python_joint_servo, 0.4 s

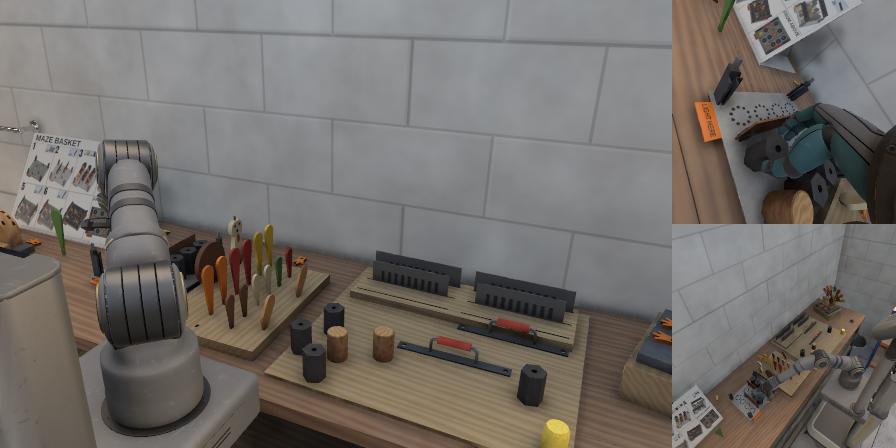R joints -44 55 7 68 -40 26 50, 486 445 77, 0 0 -100, 88 48 0, 42, tips 13 12 105, 18 66 105, 3 66 105. Torso joints 584. Base. Camera -416 -491 657, 85 38 -38, 41 -91 1
arm.servo_j([-0.766, 0.963, 0.130, 1.192, -0.706, 0.457, 0.865])
arm.gripper.move(0.042)
arm.move_thumb(0.013, 0.012, 0.105)
arm.move_index(0.018, 0.066, 0.105)
arm.move_middle(0.003, 0.066, 0.105)
torso.move(0.584)
base.move(0.000, 0.000, 0.000)

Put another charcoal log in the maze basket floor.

arm.servo_j([-0.737, 0.772, 0.167, 1.230, -0.639, 0.629, 0.834])
arm.gripper.move(0.050)
arm.move_thumb(0.013, 0.008, 0.105)
arm.move_index(0.018, 0.071, 0.105)
arm.move_middle(0.003, 0.070, 0.105)
